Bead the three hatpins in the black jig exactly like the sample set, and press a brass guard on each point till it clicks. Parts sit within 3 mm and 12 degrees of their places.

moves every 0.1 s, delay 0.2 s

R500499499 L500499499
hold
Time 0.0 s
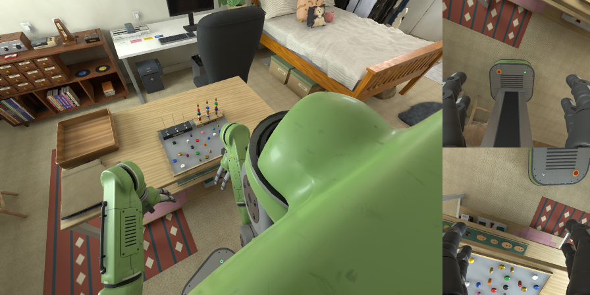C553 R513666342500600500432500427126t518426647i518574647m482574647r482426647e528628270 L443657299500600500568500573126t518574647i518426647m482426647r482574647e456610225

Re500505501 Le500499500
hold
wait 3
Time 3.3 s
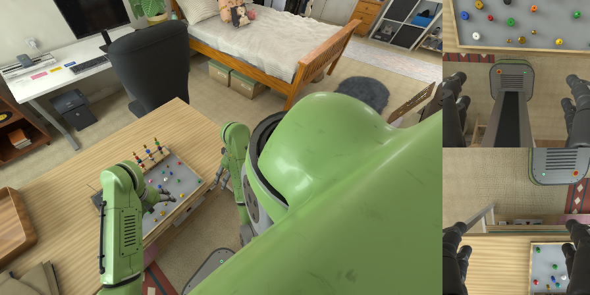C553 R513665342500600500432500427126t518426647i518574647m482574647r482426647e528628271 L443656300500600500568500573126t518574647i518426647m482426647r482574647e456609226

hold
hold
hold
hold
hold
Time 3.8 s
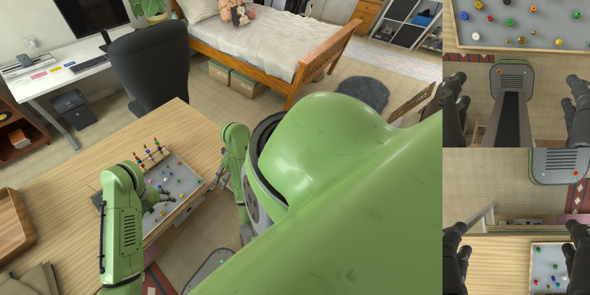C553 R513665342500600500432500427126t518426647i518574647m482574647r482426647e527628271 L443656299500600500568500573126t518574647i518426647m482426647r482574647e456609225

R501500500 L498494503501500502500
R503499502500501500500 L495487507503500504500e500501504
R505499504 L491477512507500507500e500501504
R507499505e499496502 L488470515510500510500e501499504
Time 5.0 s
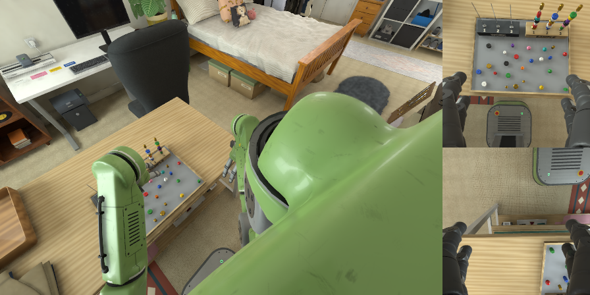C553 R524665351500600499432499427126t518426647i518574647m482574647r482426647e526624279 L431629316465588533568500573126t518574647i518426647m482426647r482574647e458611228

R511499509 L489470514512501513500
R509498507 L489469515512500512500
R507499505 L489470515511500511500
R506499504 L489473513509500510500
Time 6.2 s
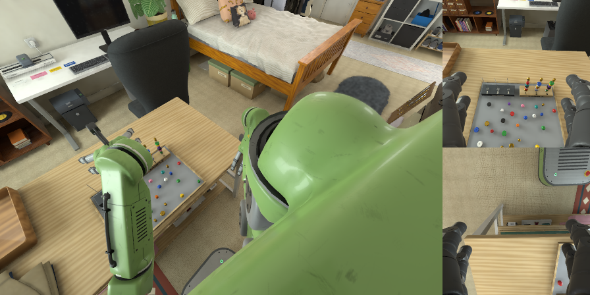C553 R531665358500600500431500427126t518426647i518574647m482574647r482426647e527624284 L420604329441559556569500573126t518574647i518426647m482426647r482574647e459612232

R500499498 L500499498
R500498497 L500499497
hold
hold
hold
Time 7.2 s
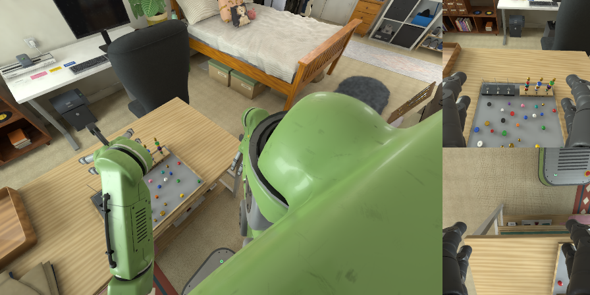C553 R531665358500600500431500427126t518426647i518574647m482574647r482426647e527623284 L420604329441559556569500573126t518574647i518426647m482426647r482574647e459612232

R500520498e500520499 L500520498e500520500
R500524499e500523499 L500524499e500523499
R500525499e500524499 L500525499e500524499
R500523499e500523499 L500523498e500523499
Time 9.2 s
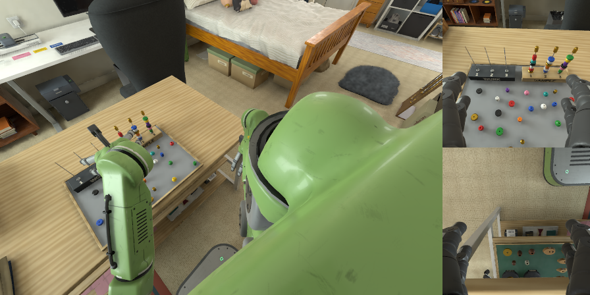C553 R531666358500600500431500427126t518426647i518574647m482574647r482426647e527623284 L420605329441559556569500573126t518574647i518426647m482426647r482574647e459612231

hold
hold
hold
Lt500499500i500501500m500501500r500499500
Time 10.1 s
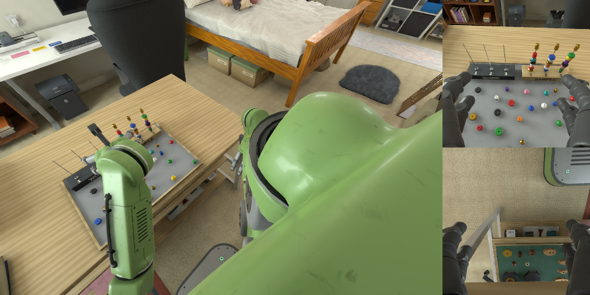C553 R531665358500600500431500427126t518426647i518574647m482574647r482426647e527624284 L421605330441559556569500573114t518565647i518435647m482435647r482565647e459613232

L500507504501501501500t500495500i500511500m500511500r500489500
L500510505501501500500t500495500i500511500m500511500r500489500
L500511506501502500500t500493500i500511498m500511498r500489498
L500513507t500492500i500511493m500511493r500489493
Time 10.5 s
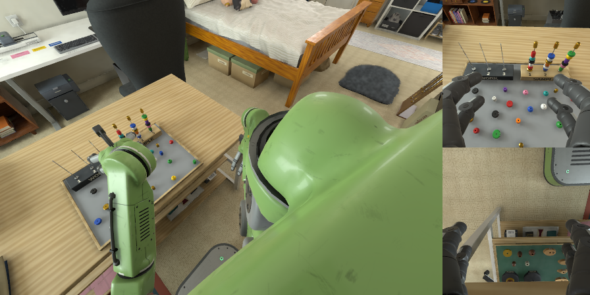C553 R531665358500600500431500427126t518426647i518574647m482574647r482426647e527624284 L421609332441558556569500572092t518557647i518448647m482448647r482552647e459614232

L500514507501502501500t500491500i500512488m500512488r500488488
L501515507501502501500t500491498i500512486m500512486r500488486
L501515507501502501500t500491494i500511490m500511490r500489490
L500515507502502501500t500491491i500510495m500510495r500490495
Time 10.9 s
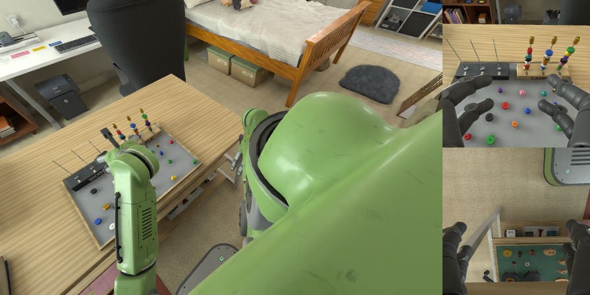C553 R531665358500600500431500427126t518426647i518574647m482574647r482426647e527624284 L421615336442557558571500570067t518547647i518464638m482464638r482536638e458617232

L500515506502502501500t500491487i500503498m500503498r500497498
L501515506501502501500t500489489i500504499m500504499r500496499
L500515506501502501500t500491493i500502500m500502500r500498500
L500515506501503501500t500492497
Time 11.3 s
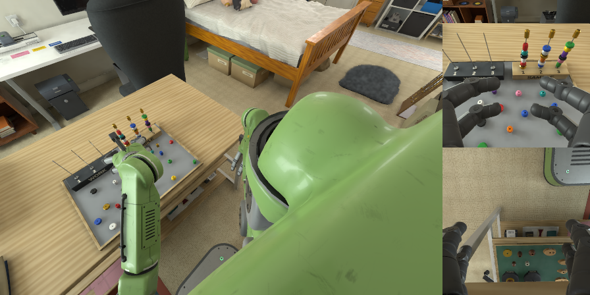C553 R531665358500600500431500427126t518426647i518574647m482574647r482426647e527624284 L421622339443555561573500568045t518534635i518473631m482473631r482527631e458619232

L500515506501503501500t500501502i500507498m500507498r500493498
L500515506502502501500t500497500i500501500m500501500r500499500
L501515506502502501500t500495497i500507497m500507497r500493497
L501516505501502501500t500497498i500497501m500497501r500503501
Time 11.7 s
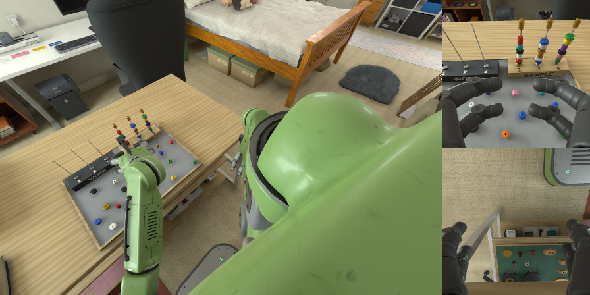C553 R531665358500600500431500427126t518426647i518574647m482574647r482426647e527624284 L421629343445554564576500566034t518527632i518478630m482478630r482522630e458622231

L500516505501502500500
L500516504501502500500
L500516504501502501500
L501516504501502501500
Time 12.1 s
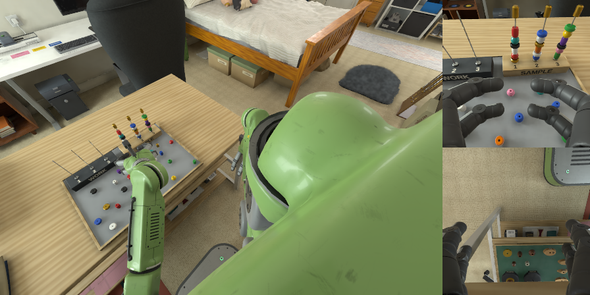C553 R531665358500600500431500427126t518426647i518574647m482574647r482426647e527624284 L421636346446552566577500563032t518524630i518477630m482477630r482523630e458624231

L501515503501502501500
L500514502501502501500
L500513501
L500512500501501500500
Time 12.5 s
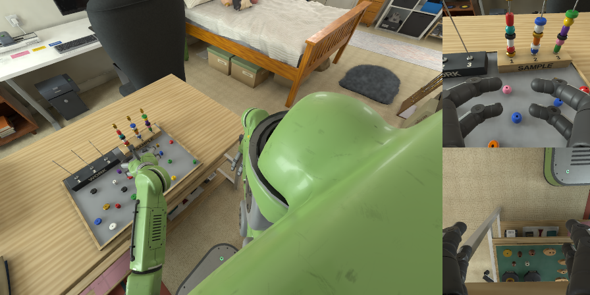C553 R531665358500600500431500427126t518426647i518574647m482574647r482426647e527624284 L421643348447551568579500561033t518524630i518475630m482475630r482525631e458626230

L501510500501501500500
L500509500
L500507500500501500500
L500505499
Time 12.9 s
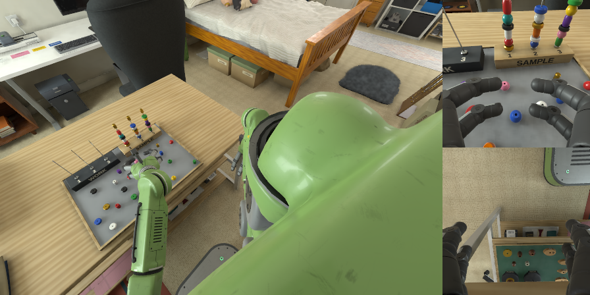C553 R531665358500600500431500427126t518426647i518574647m482574647r482426647e527624284 L421648349448550569580500560033t518524630i518475630m482475630r482525631e458628229

L500504499
L500503499
hold
hold
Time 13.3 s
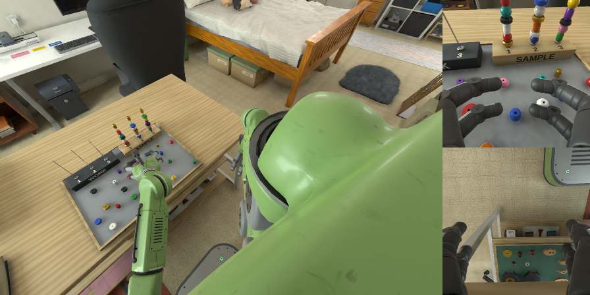C553 R531665358500600500431500427126t518426647i518574647m482574647r482426647e527624284 L421651349448550569580500560033t518524630i518475630m482475630r482525631e458628229

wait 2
L500507499t500497500i500503500m500503500r500497500
L499515499t500495500i500508500m500508500r500492500
L499514499i500505500m500505500r500495500
L500510499t500497500i500505500m500505500r500495500
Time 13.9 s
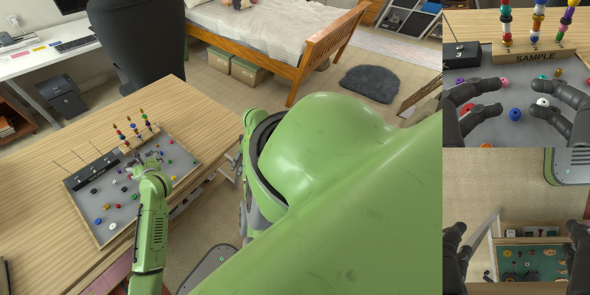C553 R531665358500600500431500427126t518426647i518574647m482574647r482426647e527624284 L421653349448550569580500560032t518524630i518476631m482476631r482524631e458629229

L500505499t500498501i500505500m500505500r500495500
hold
Lt500497500
Lt500496500m500500499r500500499
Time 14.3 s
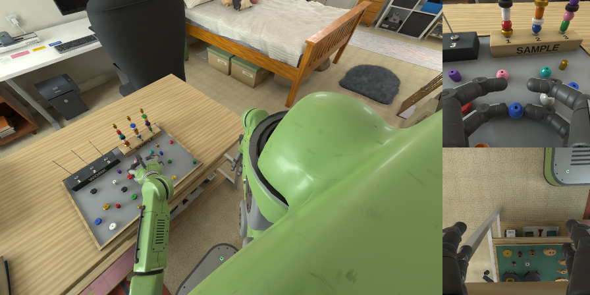C553 R531665358500600500431500427126t518426647i518574647m482574647r482426647e527624284 L421657349448550569580500560021t518519630i518483631m482482631r482518631e458629229

Lt500499499i500503499m500504498r500496498
Lt500500499i500503498m500505498r500495498
Lt500499499i500505498m500506498r500493498
Li500503499
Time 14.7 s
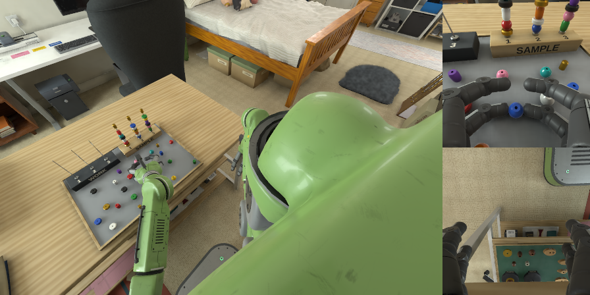C553 R531665358500600500431500427126t518426647i518574647m482574647r482426647e527624284 L421657349448550569580500560014t518516631i518486630m482484630r482517631e458629229

hold
L500497498
L499491498t500500501i500496502m500501501r500498500
L497475498
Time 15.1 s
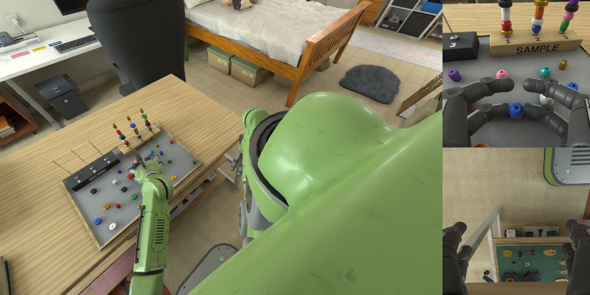C553 R531665358500600500431500427126t518426647i518574647m482574647r482426647e527624284 L421657349448550569580500560009t518515630i518490629m482485630r482516631e458629229

L493462497501498501500m500501500r500498499
L485456493500497500500m500502499
L476456490500496500500r500497498
L468459488500496500500m500503498
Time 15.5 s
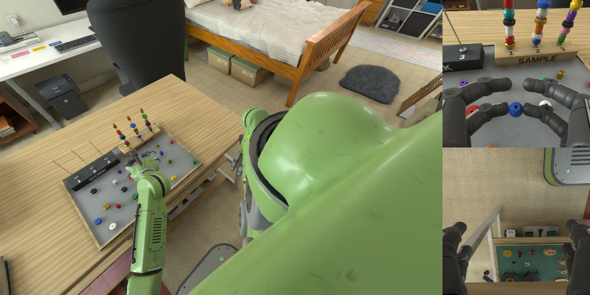C553 R531665358500600500431500427126t518426647i518574647m482574647r482426647e527624284 L420648349447550569580500560012t518515631i518487630m482484632r482516632e458628229

L463463487500495500500r500496498
L459466486500495500500m500504498
L457470486500495500500
L455473488500495501500
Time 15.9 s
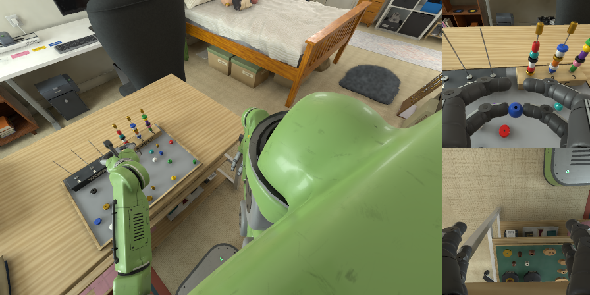C553 R531665358500600500431500427126t518426647i518574647m482574647r482426647e527624284 L406630344444550566576500565013t518515631i518486631m482484631r482516631e454623231

L453477490500495501500m500504498r500496498
L455483495500496500500m500505498r500495498
L460489499500497500500
L472494502m500505498
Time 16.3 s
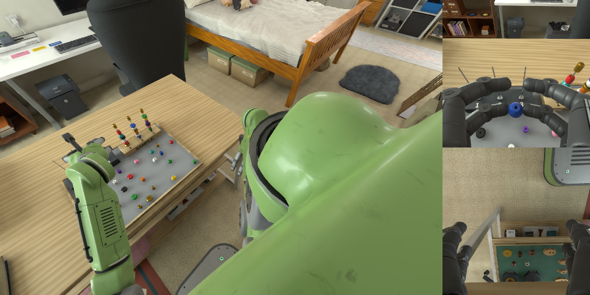C553 R531665358500600500431500427126t518426647i518574647m482574647r482426647e527624284 L383618339439550561571500571013t518515631i518486631m482484631r482516631e446618236

L484498504
L494499503r500495498
L499499500m500506498
Lr500494498
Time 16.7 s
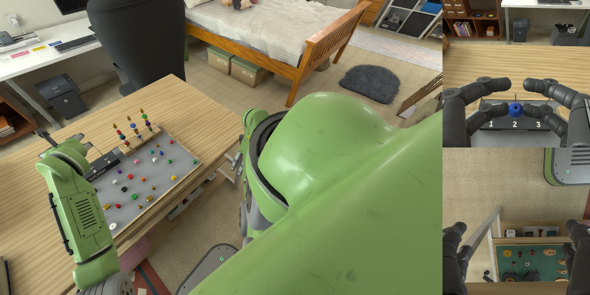C553 R531665358500600500431500427126t518426647i518574647m482574647r482426647e527624284 L373616340438550560569500572013t518515631i518486631m482484631r482516631e443616239

hold
L499500499m500506497
L496500503
L492499507
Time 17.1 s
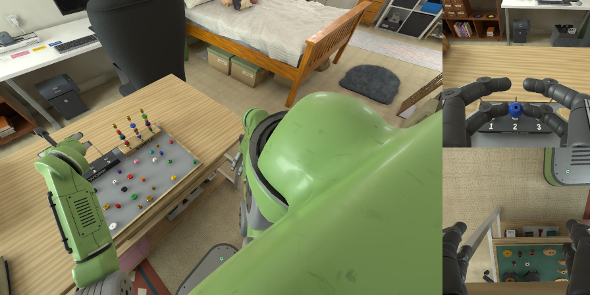C553 R531665358500600500431500427126t518426647i518574647m482574647r482426647e527624284 L373616341437550560569500572013t518515631i518486631m482484631r482516631e442616240

L491500508
L491501507r500493497
L495502504m500506497
L498502501m500507497
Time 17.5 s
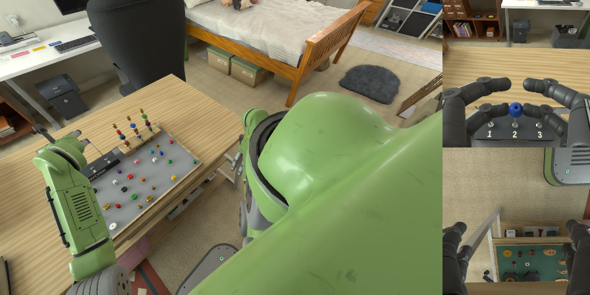C553 R531665358500600500431500427126t518426647i518574647m482574647r482426647e527624284 L369616344437550560569500572013t518515631i518486631m482485631r482516631e440614242

L500501500
L500502499
L500503499
L500504498501500500500r500492497
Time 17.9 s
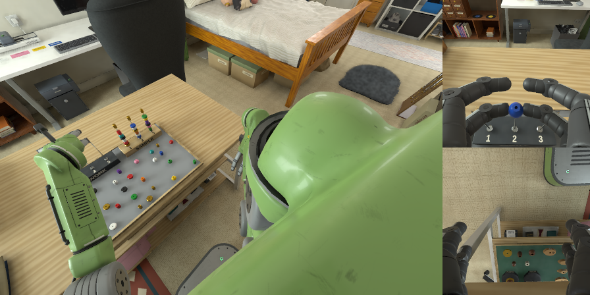C553 R531665358500600500431500427126t518426647i518574647m482574647r482426647e527624284 L368617345437550560569500572013t518515631i518486631m482485631r482515631e440614244

L500508498503499502500r500492496
L501513498505500505500
L502522498505500506500
L501531498504500504500m500508496
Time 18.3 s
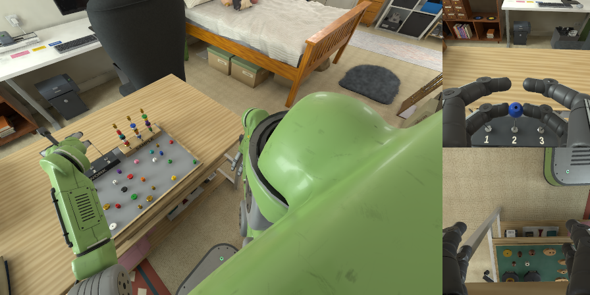C553 R531665358500600500431500427126t518426647i518574647m482574647r482426647e527624284 L368621345436546561569500572013t518515631i518486631m482485631r482515631e441617241

L500536498
L500537498501500501500
L501535499r500492496
L501531499
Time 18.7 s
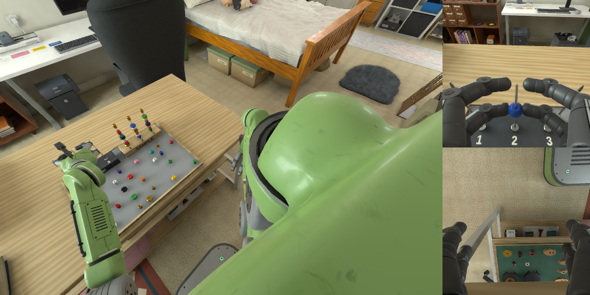C553 R531665358500600500431500427126t518426647i518574647m482574647r482426647e527624284 L368634345434541563569500572013t518515631i518486631m482485631r482515631e443622238

L501522498
L500513498
L500506499
hold
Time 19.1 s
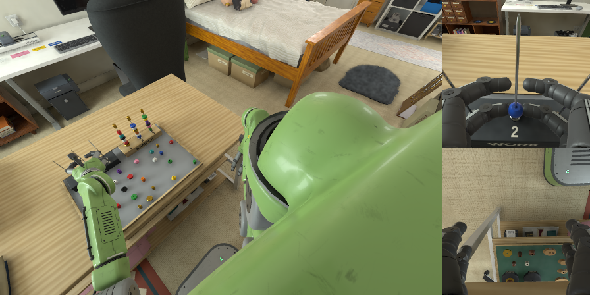C553 R531665358500600500431500427126t518426647i518574647m482574647r482426647e527624284 L368646345434540563569500572013t518515631i518486631m482485631r482515631e444626236

Lm500509496
hold
L501499498t500502500i500496500m500506496r500495496
L502498496t500508500i500491500m500499497r500501496
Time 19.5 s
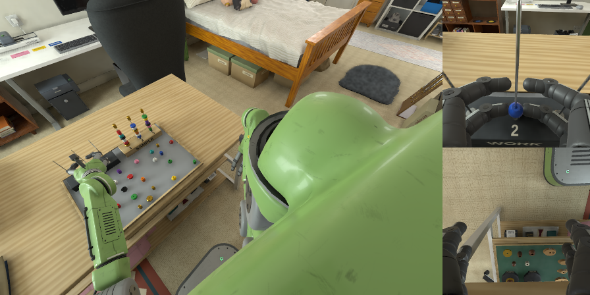C553 R531665358500600500431500427126t518426647i518574647m482574647r482426647e527624284 L368648345434541563569500572013t518515631i518486631m482485631r482515631e444626236

L505498494t500511501i500488500m500494497r500506497
L513497487500498500500i500491500m500492498r500508498
L519496480500495500500t500504500m500491501r500509501
L520497476500489500500m500493503r500507503
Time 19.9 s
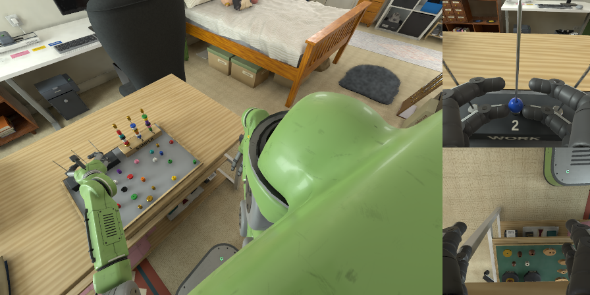C553 R531665358500600500431500427126t518426647i518574647m482574647r482426647e527624284 L370647343434541563569500573031t518524631i518477631m482483628r482518628e444627235

L519498475500483500500
L516497475500481500500
L514496476500481501500
L513497476500481501500
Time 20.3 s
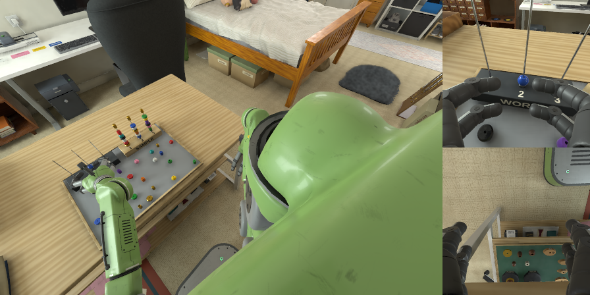C553 R531665358500600500431500427126t518426647i518574647m482574647r482426647e527624284 L378646333423541549554500584036t518526631i518474631m482475630r482526630e450629230

L512497477500480500500
L512498477500480500500
L512499476500480500500
L512500475500480500500
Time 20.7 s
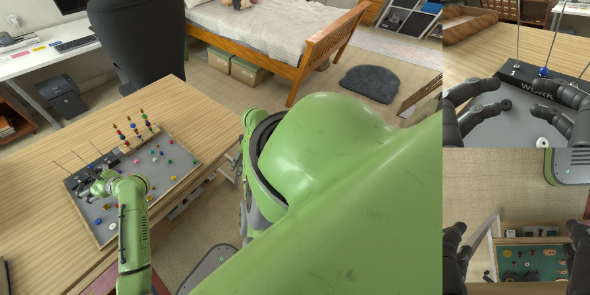C553 R531665358500600500431500427126t518426647i518574647m482574647r482426647e527624284 L383645322412541526529500596036t518526631i518474631m482474631r482526630e454629230

L513501475500481500500
L513505475500482500500
L511508476500484500500
L508510483500490500500
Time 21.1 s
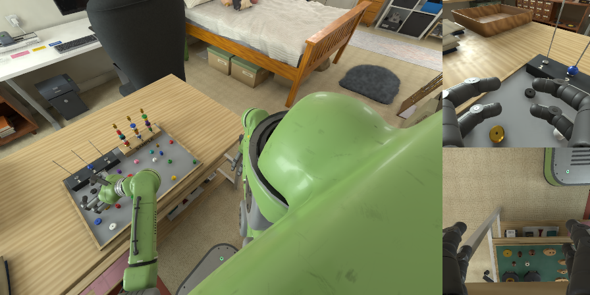C553 R531665358500600500431500427126t518426647i518574647m482574647r482426647e527624284 L389646311409540501501500600036t518526631i518474631m482474631r482526630e455627233

L504510490500495500500
L501507495
hold
hold
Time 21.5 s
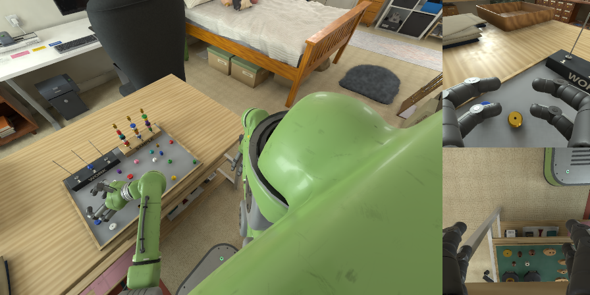C553 R531665358500600500431500427126t518426647i518574647m482574647r482426647e527624284 L392650304409540490489500599036t518526631i518474631m482474631r482526630e456627234

hold
L500508499t500492500i500506500m500506500r500495500
L500516500i500511500m500511500r500489500
L500517499i500511500m500511500r500489500
L501513499i500505500m500505500r500495500
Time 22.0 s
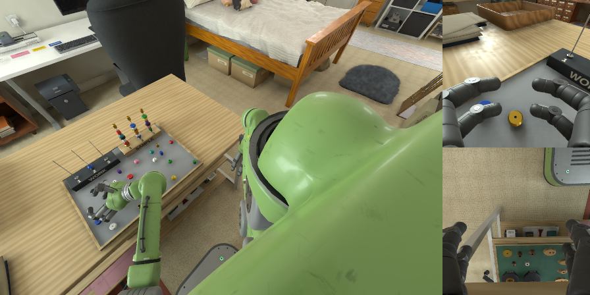C553 R531665358500600500431500427126t518426647i518574647m482574647r482426647e527624284 L392652305409540489488500599034t518524631i518475631m482475631r482525631e456628235

L501506499i500504500r500496500
Lt500499500i500502500m500501499r500500499
Lt500497500
Lt500500499i500501499m500503499r500497499
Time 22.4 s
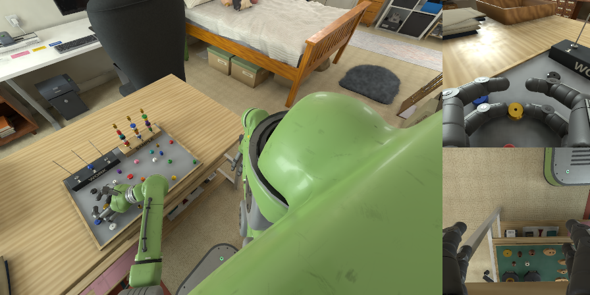C553 R531665358500600500431500427126t518426647i518574647m482574647r482426647e527624284 L392657305409540489488500599018t518518631i518484631m482482631r482517631e456629235

Lt500499498i500504498m500506497r500494498
hold
hold
L500499498
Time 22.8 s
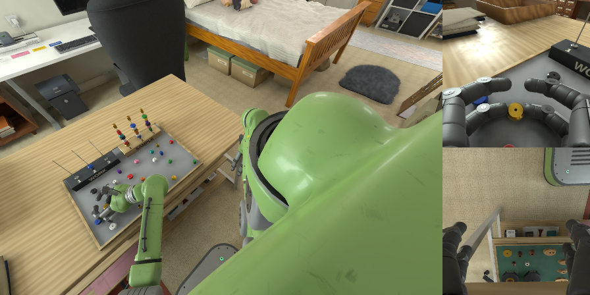C553 R531665358500600500431500427126t518426647i518574647m482574647r482426647e527624284 L392657305409540489488500599013t518516630i518488630m482482631r482517631e456629235

L500495498m500506498
L500482499500502500500
L499469500500506500500
L495462502500511500500
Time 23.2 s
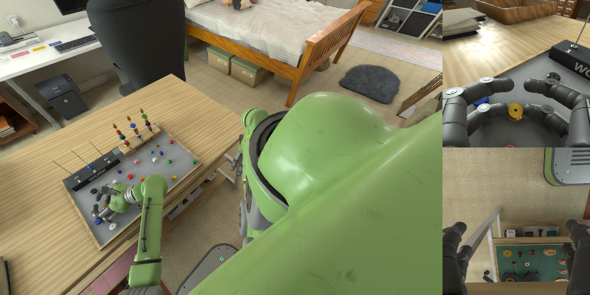C553 R531665358500600500431500427126t518426647i518574647m482574647r482426647e527624284 L392655305409540490489500599010t518516629i518489629m482482631r482517631e456628235

L490459505500516500500
L487462507500518500500
L485466508500519500500
L484470510500519500500
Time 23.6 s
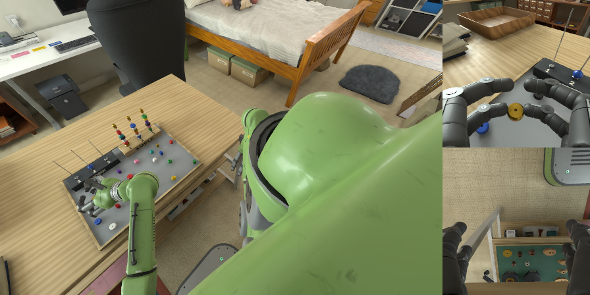C553 R531665358500600500431500427126t518426647i518574647m482574647r482426647e527624284 L389639308409541507508500600010t518516629i518490629m482482631r482517631e456628229

L483472511501519501500
L481474512501519501500
L479476514500519500500
L476479516500519500500
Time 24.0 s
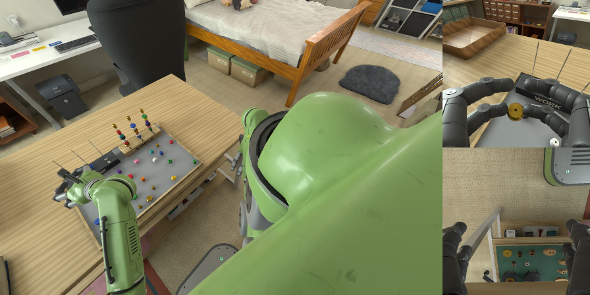C553 R531665358500600500431500427126t518426647i518574647m482574647r482426647e527624284 L382626313415541533536500593010t518516629i518490629m482482631r482517631e454627223

L474481519501519500500
L472485521501518500500
L472489521501515500500
L478495516500509500500
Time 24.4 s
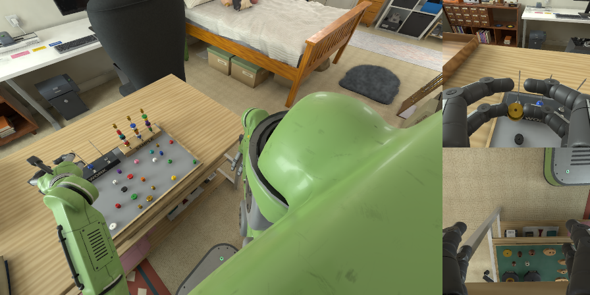C553 R531665358500600500431500427126t518426647i518574647m482574647r482426647e527624284 L369617324429541558563500578010t518516629i518490629m482482631r482517631e447624227

L486499510500503500500
L494501505
hold
hold
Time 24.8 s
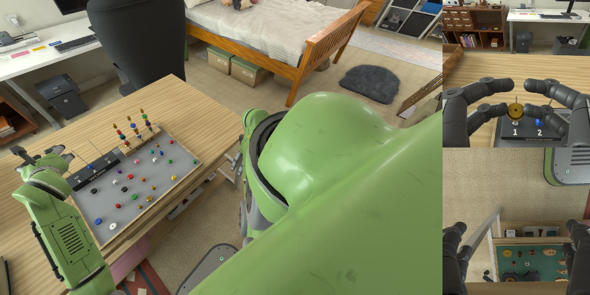C553 R531665358500600500431500427126t518426647i518574647m482574647r482426647e527624284 L363615329434541563569500572010t518516629i518490629m482482631r482517631e443622230

hold
L495500503
L491500508
L490500510
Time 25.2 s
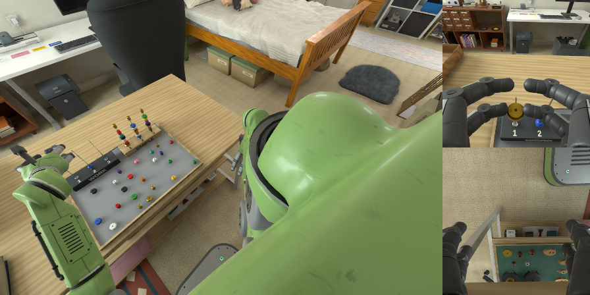C553 R531665358500600500431500427126t518426647i518574647m482574647r482426647e527624284 L362615330434541563569500572010t518516629i518490629m482482631r482517631e442622232

L491501508
L494501504
L498502501
L500503500
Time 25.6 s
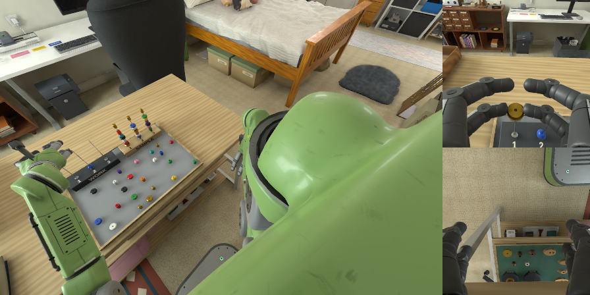C553 R531665358500600500431500427126t518426647i518574647m482574647r482426647e527624284 L358616334434541563569500573010t518516629i518490629m482482631r482517631e439620235

L500503499
L500503499
L500504499
L501512499501500501500
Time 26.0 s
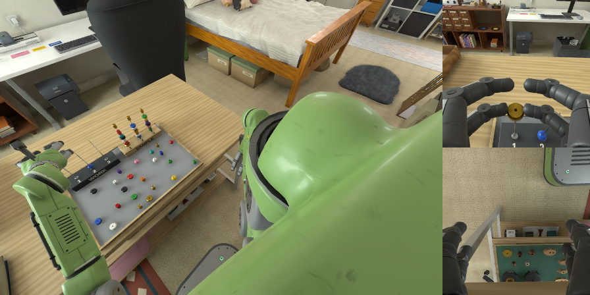C553 R531665358500600500431500427126t518426647i518574647m482574647r482426647e527624284 L358618334434541563569500573010t518516629i518490629m482482631r482517631e439620235

L501523498503500503500
L501534498
L501540499
L500542499
